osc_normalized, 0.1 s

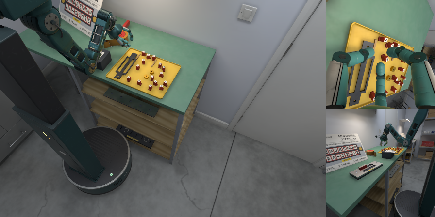R 514 -62 1018, 43 -48 -77, -19 -88 44, 29, tips 0 -23 152, 19 11 152, -20 11 152. Base. Camera -354 -683 1836, 52 21 -82, 44 -90 5

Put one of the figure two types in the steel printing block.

[-0.016, -0.109, -0.006, 0.121, 0.004, -0.254, 0.61, 0.000, 0.000, 0.000, 0.000, 0.000, 0.000, 0.000, 0.000, 0.000, 0.000, 0.000, 0.000]
